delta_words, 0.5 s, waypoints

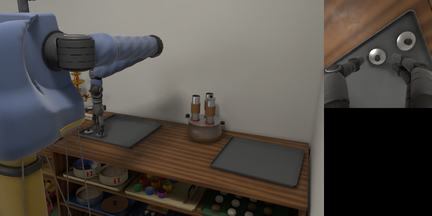R -400 771 1847, 0 100 0, -43 0 90, 74, tips 0 -49 176, 15 47 178, -15 48 178. Base. Camera 823, 0 32 95, 100 1 0

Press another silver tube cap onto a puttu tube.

R left 2 down 12 near 1 tipaway 0 open 1t500500500i500500501m500500500 B500500500
